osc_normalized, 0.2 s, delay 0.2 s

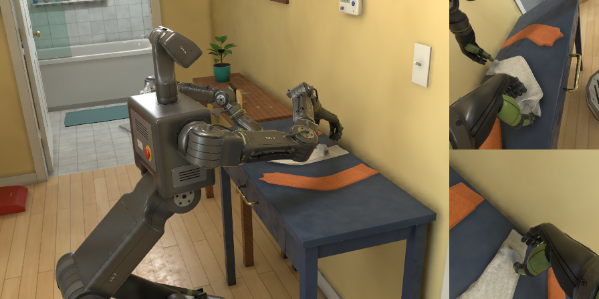R 628 46 205, 3 0 -100, 100 -2 3, 50, tips 15 14 124, 21 79 126, 4 79 125, -13 80 122, -28 81 109. L 400 200 156, 1 -3 -100, -56 83 -3, 51, tips 15 -14 124, 21 -80 125, 4 -79 125, -12 -80 122, -28 -82 109. Base. Camera -451 -1384 896, 39 84 -38, 89 -44 -5

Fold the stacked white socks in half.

[-0.033, -0.249, 0.003, 0.001, 0.008, 0.029, -0.02, -0.001, 0.008, -0.001, 0.000, 0.000, 0.000, 0.000, 0.000, 0.000, 0.000, 0.000, 0.000, 0.000, 0.000, 0.000, 0.010, -0.015, -0.003, 0.000, 0.000, 0.000, 0.20, 0.000, -0.013, 0.000, 0.000, 0.011, 0.000, 0.000, 0.011, -0.002, 0.000, 0.028, 0.000, 0.000, 0.023, 0.000, 0.000, 0.000, 0.000]
